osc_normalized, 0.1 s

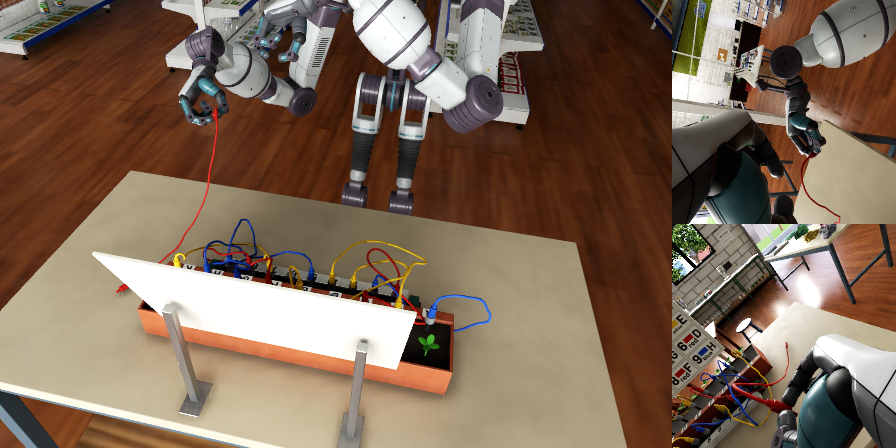R 563 -411 225, 47 76 -45, 75 -61 -25, 0, tips 24 45 132, 27 71 134, 9 56 79. L 529 -262 393, 62 -15 -77, 24 97 0, 13, tips 24 -35 133, 26 -81 136, 9 -54 92. Base. Camera 1589 101 861, -74 -13 -66, -21 98 4

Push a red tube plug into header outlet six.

[-0.008, 0.057, 0.063, 0.057, -0.074, 0.056, 1.00, 0.000, 0.000, 0.000, 0.000, 0.000, 0.000, 0.000, 0.000, 0.000, -0.004, -0.045, 0.002, 0.000, 0.000, 0.000, 0.79, 0.000, 0.000, 0.000, 0.000, 0.000, 0.000, 0.000, 0.000, 0.000, 0.000, 0.000, 0.000]
